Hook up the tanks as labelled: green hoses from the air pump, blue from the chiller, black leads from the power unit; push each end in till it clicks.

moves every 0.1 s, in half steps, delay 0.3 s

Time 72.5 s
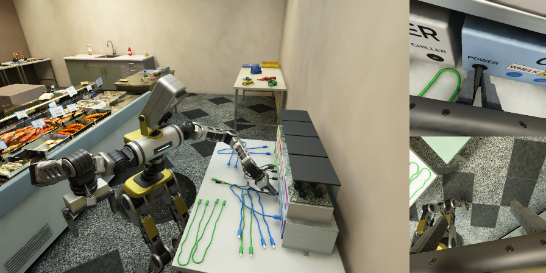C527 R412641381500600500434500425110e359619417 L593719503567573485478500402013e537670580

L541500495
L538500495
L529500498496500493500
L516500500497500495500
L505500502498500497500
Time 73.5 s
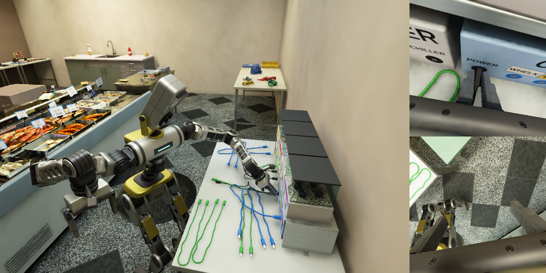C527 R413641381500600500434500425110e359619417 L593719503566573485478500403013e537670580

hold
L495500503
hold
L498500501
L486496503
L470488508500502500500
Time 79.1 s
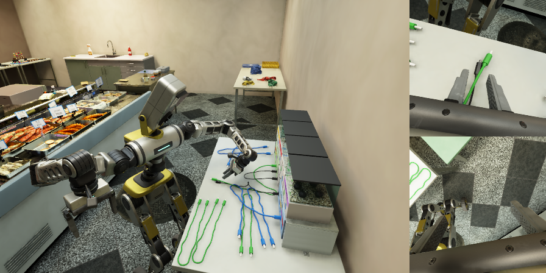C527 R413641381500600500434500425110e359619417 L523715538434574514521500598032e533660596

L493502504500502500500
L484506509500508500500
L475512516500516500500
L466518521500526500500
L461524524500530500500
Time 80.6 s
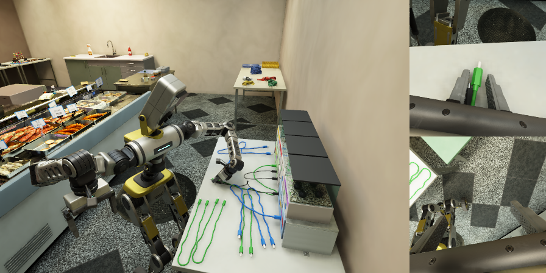C527 R413641381500600500434500425110e359618417 L509727547442574535552500586029e532663595

hold
hold
hold
hold
L501488497499498498500
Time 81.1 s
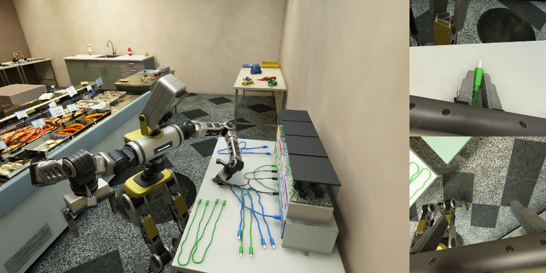C527 R413641381500600500434500425110e359619417 L509727547442574535552500586014e532663595

L501474497499496498500
L502458495500486500500
L500450488501474502500
L501452481500468500500
L500460472500464500500
L502474462500464500500
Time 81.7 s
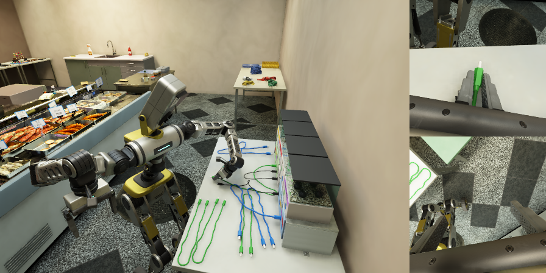C527 R413641381500600500434500425110e359618417 L510721546440574531546500589014e531660598

L502488455500464500500
L503504452498464501500
L503516452498462501500
L503526457500462500500
L502532462500464500500
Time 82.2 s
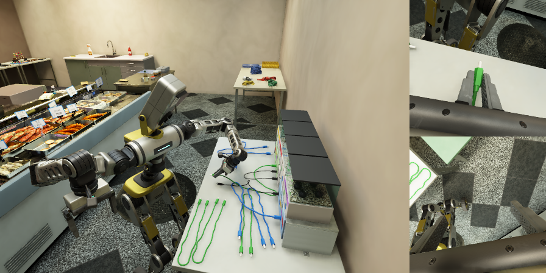C527 R413641381500600500434500425110e359618417 L510713538434574512518500598014e531657600

L501538469500464500500
L501542474499466498500
L502538483499478498500
L502530492500490500500
L501518497
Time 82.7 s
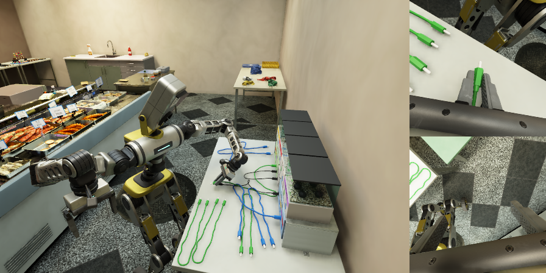C527 R413641381500600500434500425110e359618417 L510722526434574487481500598014e530660600

hold
hold
hold
L500500500500500500518
hold
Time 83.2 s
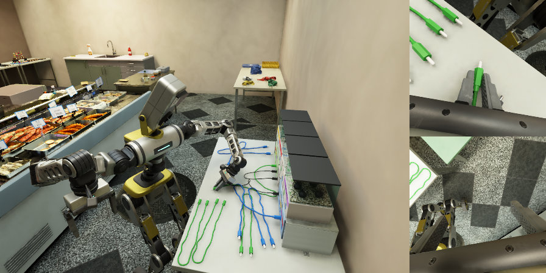C527 R413641381500600500434500425110e359618417 L510727524435574482473500596014e530661600

hold
hold
L500494500
L500484500
L504466503500504500500
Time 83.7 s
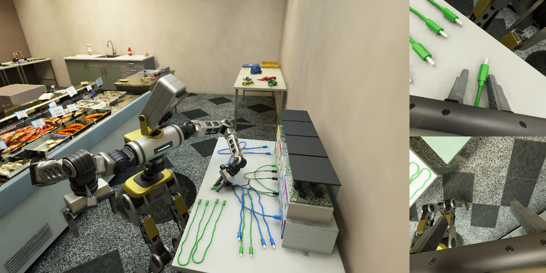C527 R413641381500600500434500425110e359618417 L510727524435574482473500596032e530661600

L506446503500512500500
L516430507500520500500
L526422513500528500500
L539422520500532500500
L552432528500534500500
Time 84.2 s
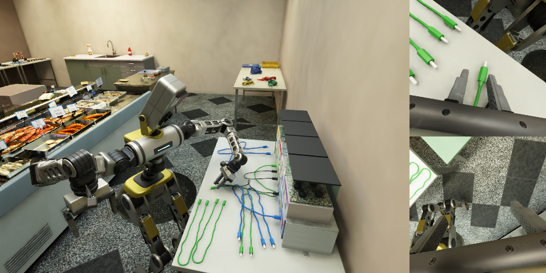C527 R413641381500600500434500425110e359618417 L511718525434574486479500598032e530658600

L557456532500532500500
L556490530500526500500
L542514522501518502500
L521526513501510502500
L507522505
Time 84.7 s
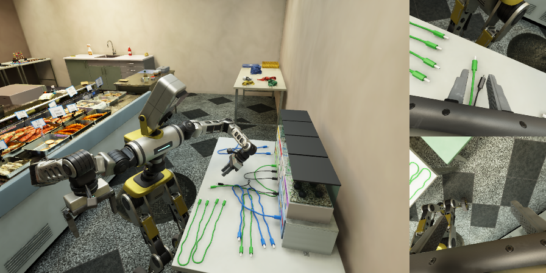C527 R413641381500600500434500425110e359618417 L524702531433574504507500600032e534658595

L501510502e502494499
hold
L500500500
hold
L500500500500500500488
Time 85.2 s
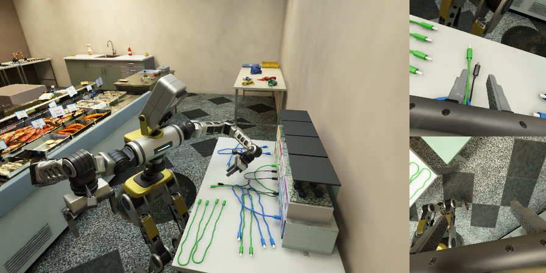C527 R413641381500600500434500425110e359618417 L528706534433574509514500599032e534659594

L494502501
L483508503
L466520505500502500500
L450532510500506500500
L447548512500508500500
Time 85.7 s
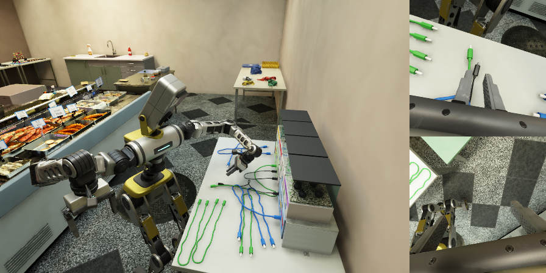C527 R413641381500600500434500425110e359618417 L528706534433574509514500599020e534658594

L453560510500508500500
L464562506500508500500
L475556505
L488544502
L497532502
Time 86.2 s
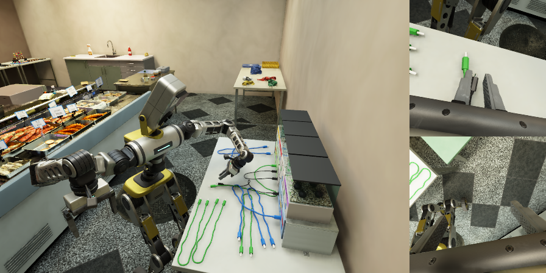C527 R413641381500600500434500425110e359618417 L516716536434574512519500598020e532660597

L510516497
L522506494
L533502493
L533502493
L523502496
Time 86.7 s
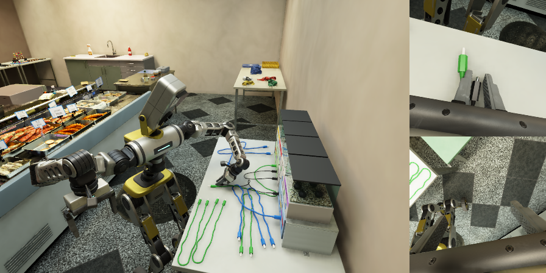C527 R413641381500600500434500425110e359618417 L514727537434574514521500598020e532663595

hold
L504502500
L502502499499502498480
hold
hold
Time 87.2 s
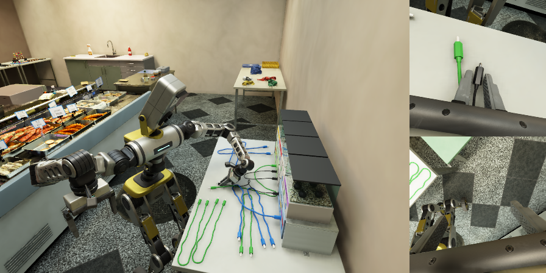C527 R413641381500600500434500425110e359618417 L519727536434574514521500598020e533665593

hold
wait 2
L504486500
L506470499499496498500
L512458498500484500500
L519456496500470500500
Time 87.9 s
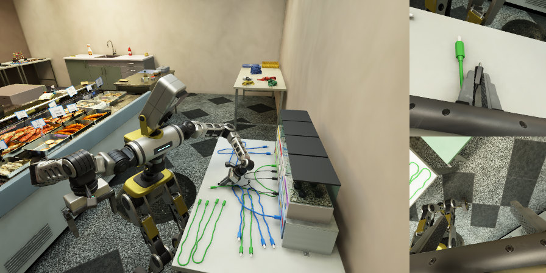C527 R413641381500600500434500425110e359619417 L519727536434574514521500598013e533665593

L521464497500464500500
L521472497500462500500
L521480497501460502500
L524482498501460502500
L524486498500460500500
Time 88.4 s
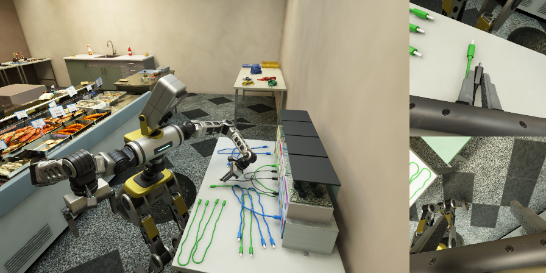C527 R413641381500600500434500425110e359618417 L524717535433575500500500600013e531658599

L523486496500460500500
L525488495500462500500
L528488496500462500500
L528490496500460500500
L526490497500460500500
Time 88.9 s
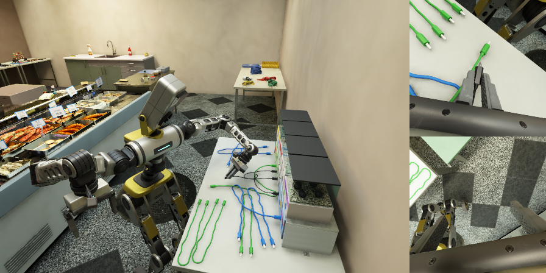C527 R413641381500600500434500425110e359618417 L530713534437574478467500594013e527653605

L526492497500460500500
L528494496500460500500
L528494496500462500500
L528494496500462500500
L528496496500460500500
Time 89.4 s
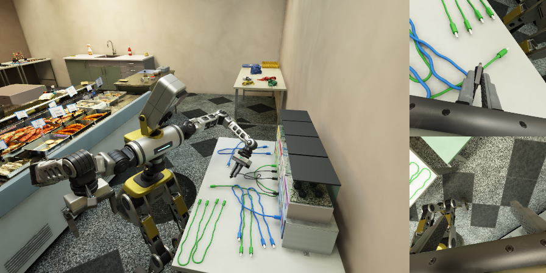C527 R413641381500600500434500425110e359618417 L537710533449574457435500576013e523647611

L529498495499460498500
L529498495499460498500
L528498496500462500500
L528498496500462500500
L528498496500460500500e485492511
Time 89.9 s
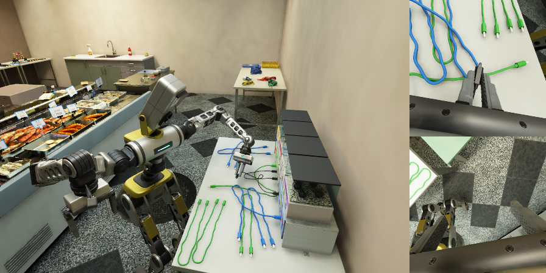C527 R413641381500600500434500425110e359618417 L545709531470574440411500545013e517641616

L529500495500460500500
L529500495500462500500
L528502496500462500500
L528500496500460500500
L528502496502460499500
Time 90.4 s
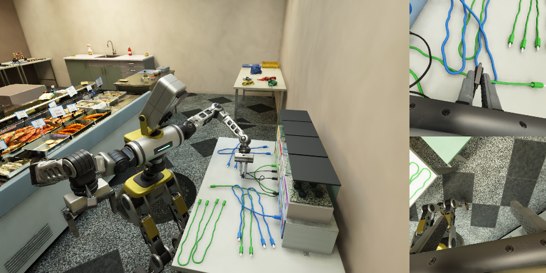C527 R413641381500600500434500425110e359618417 L552709530491574433401500513013e515639618

L529504498502460499500
L530504497500460500500
L529502495500460500500
L527504494500460500500
L528506496498460501500
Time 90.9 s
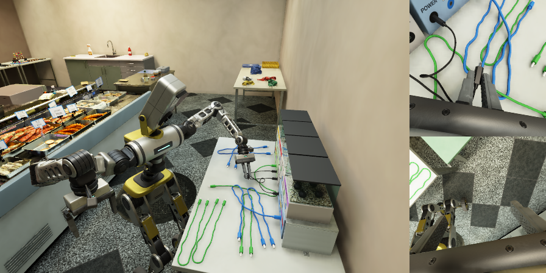C527 R413641381500600500434500425110e359618417 L559709529516575435403501477013e514636618

L530504497498460501500
L529504495500458500500
L529506495500458500500
L530506497500458500500
L529506498500460500500
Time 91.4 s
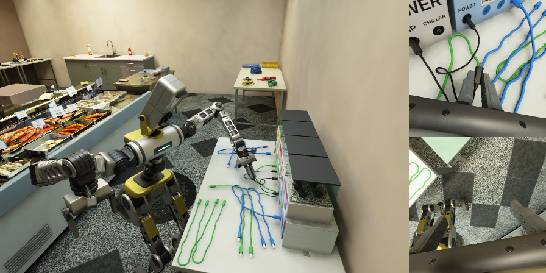C527 R413641381500600500434500425110e359618417 L568710527539574446419500441013e518639615

L528506496500460500500
L528508496500460500500
L529510495500460500500
L531512494500460500500
L534512495500462500500
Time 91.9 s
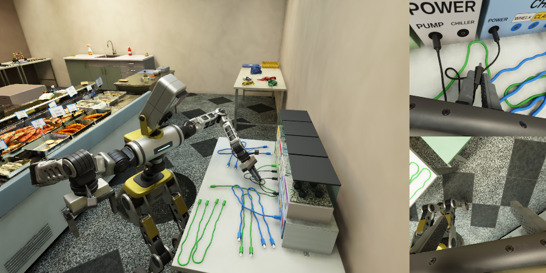C527 R413641381500600500434500425110e359618417 L575712526556574464446500416013e523649610

L542518493500470500500
L548522491500480500500
L545520491502490499500
L536512494
L519506496500500500500
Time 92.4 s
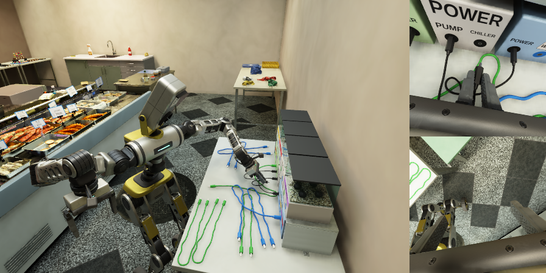C527 R413641381500600500434500425110e359618417 L585716524565575483475500403013e530661600

hold
hold
hold
hold
L507502501499500498500
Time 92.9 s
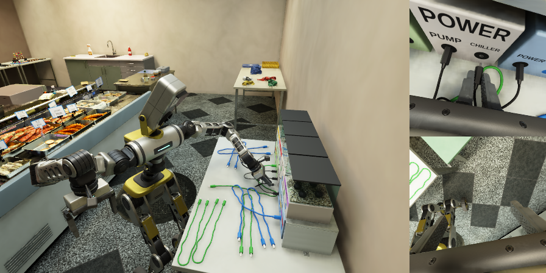C527 R413641381500600500434500425110e359618417 L591719523565575485478500402013e531664597

L513502499
L517502497501500497500
L520500495
L523500496499500498500
L525498495498500497500
L532498496499500494500
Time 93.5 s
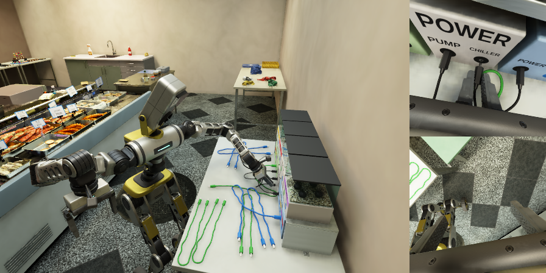C527 R413641381500600500434500425110e359618417 L594719522566574485478500402013e531664597

L537502493499500494500
L536500494498500492500
L540500494
L542500493
L540500494e505500493
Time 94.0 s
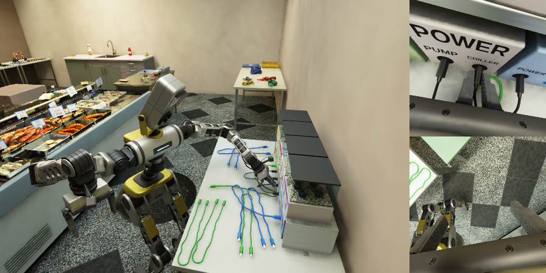C527 R412641381500600500434500425110e359618417 L597719522567573486478500402013e532666595

L506506499500500500500
hold
hold
hold
L507508496
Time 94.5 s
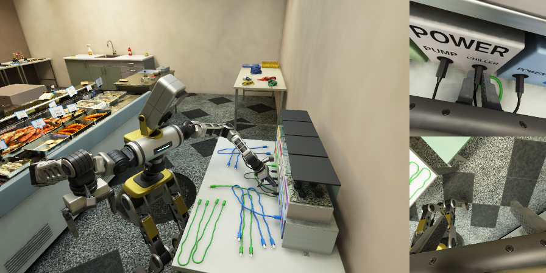C527 R413641381500600500434500425110e359619417 L597719522566574486478501402013e532665594

L505506497
L504506500
L502504499
L500502500
R502500499 L498502501
L497502502
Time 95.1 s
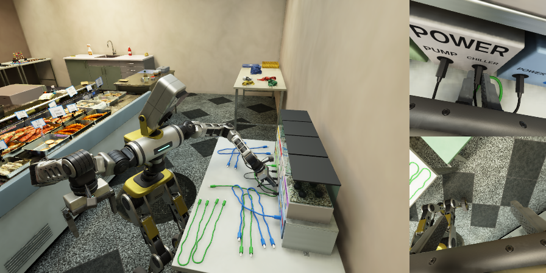C527 R413641381500600500434500425110e359619417 L597719522566574486478501402013e532665595

L494502501
hold
hold
L494502501501500502519
hold
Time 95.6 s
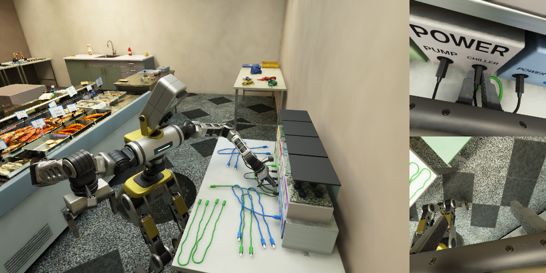C527 R413641381500600500434500425110e359619417 L597719522567573485478500402013e532665595

hold
hold
hold
L488496502
L475490505
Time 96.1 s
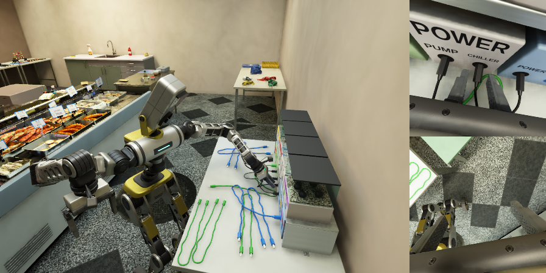C527 R413641381500600500434500425110e359619417 L596719522566574486478501402032e532665595

L458480507500510500500
L449472511500520500500
L450472510500528500500
L460478506500534500500
L468484504500538500500
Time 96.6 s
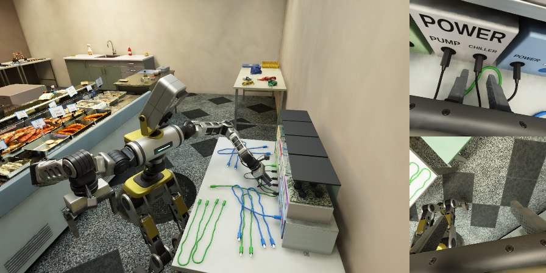C527 R413641381500600500434500425110e359619417 L588715524565574481471501404032e529660601

L471486502498538501500
L471486502499538503500
L471488505501538502500
L470488503500538500500
L470490503500538500500
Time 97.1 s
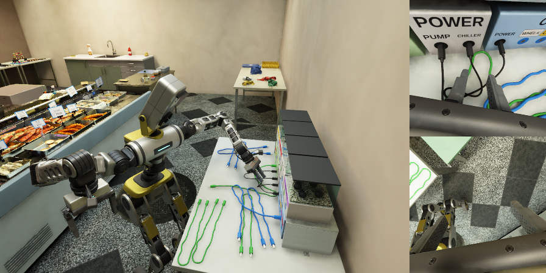C527 R413641381500600500434500425110e359619417 L579710525555574461441500419032e523648611

L470492503500538500500
L470492503500538500500
L469492502500540500500
L467492503500540500500
L467492503500538500500
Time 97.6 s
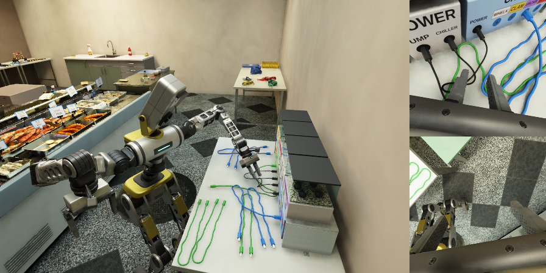C527 R413641381500600500434500425110e359619417 L571708526540574446419500441032e518641615

L468494504500538500500
L469496502500540500500
L466496501500540500500
L466496501500540500500
L467496503500538500500
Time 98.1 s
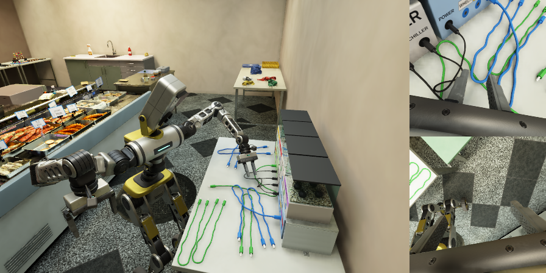C527 R413641381500600500434500425110e359619417 L563706527519574435404500472032e515636617

L467496503500538500500
L467498503500538500500
L466500501500540500500
L467500503501538502500
L469500502500538500500
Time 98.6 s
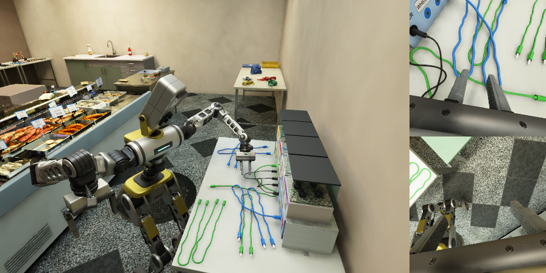C527 R413641381500600500434500425110e359619417 L553705528493574433401501511032e515638617

L469500502500538500500
L467502503500538500500
L467502503500538500500
L469502502500538500500
L469502502500538500500
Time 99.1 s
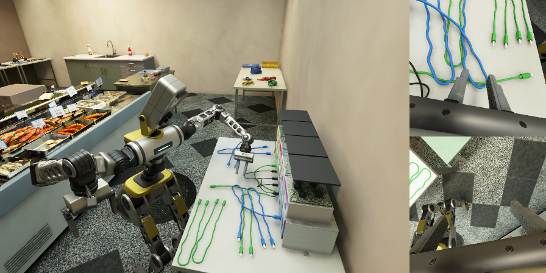C527 R413641381500600500434500425110e359619417 L545705528472574439409500542032e517641616

L468504504500538500500
L468504504500538500500
L467504503500538500500
L469506502500536500500
L467506503501538502500
